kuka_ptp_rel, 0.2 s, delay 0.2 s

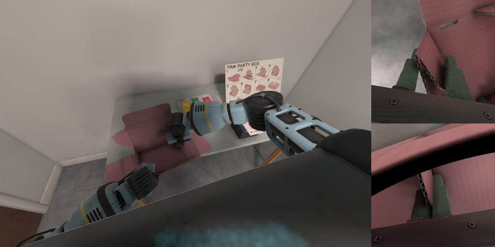R joints 87 20 -108 79 73 -63 65, 494 -100 796, 9 1 -100, 4 -100 0, 2. L joints 40 22 -68 115 9 -97 141, 368 68 817, 43 3 -90, 86 -32 40, 31. Torso joints 494. Base. Head -17 49. Camera 116 -23 1416, 63 -19 -75, -30 -96 0

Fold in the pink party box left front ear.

R: GRIP(0.0)
L: GRIP(31.1)
